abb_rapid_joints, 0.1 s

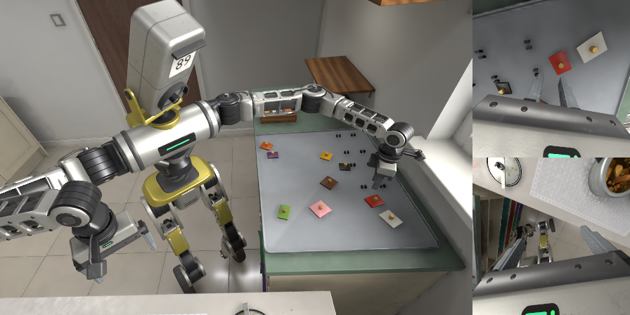R joints 131 65 -106 126 -64 97 -120, 320 -244 243, 0 0 -100, 0 -100 0, 110. L joints 89 65 -94 59 92 -86 25, 477 532 83, -1 0 -100, 51 -86 0, 30. Torso joints 413. Base. Camera 685 -146 753, -63 38 -67, 57 81 -8
T_ROB_R: MoveAbsJ [130.5,64.6,-105.8,125.9,-64.1,97.3,-119.5], vmax, fine, tool0;
T_ROB_R: g_MoveTo 110.0;
T_ROB_L: MoveAbsJ [89.0,65.0,-93.8,59.4,91.9,-86.0,25.2], vmax, fine, tool0;
T_ROB_L: g_MoveTo 29.9;
Set_torso [412.9];
Set_base [0.0,0.0,0.0];

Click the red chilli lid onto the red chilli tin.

T_ROB_R: MoveAbsJ [130.6,64.6,-105.8,125.7,-63.9,97.4,-119.5], vmax, fine, tool0;
T_ROB_L: MoveAbsJ [88.9,60.4,-96.5,54.2,93.7,-83.5,24.7], vmax, fine, tool0;
Set_torso [411.4];
Set_base [0.0,0.1,0.0];
